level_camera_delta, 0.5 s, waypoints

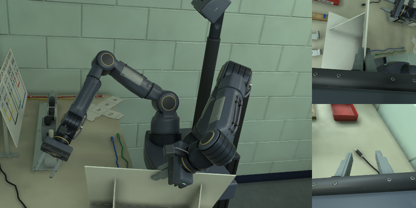R -329 801 1043, -26 52 -81, -93 -36 7, 48. L 63 589 794, -59 71 39, -4 -50 86, 3. Base. Camera 1788, 4 42 91, 99 -10 0

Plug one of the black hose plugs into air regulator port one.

R472541464539504495500 L574498473500477500497 B500500500
